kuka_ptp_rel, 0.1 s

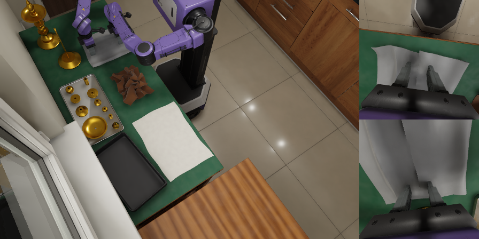R joints 108 21 50 85 94 70 -148, 545 -112 14, 0 1 -100, 0 100 1, 42. L joints 80 0 85 90 -67 -104 124, 375 -116 14, 0 1 -100, 0 100 1, 42. Torso joints 691. Base. Camera 680 968 1335, -25 -33 -91, -87 49 7

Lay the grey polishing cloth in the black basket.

L: GRIP(42.0)
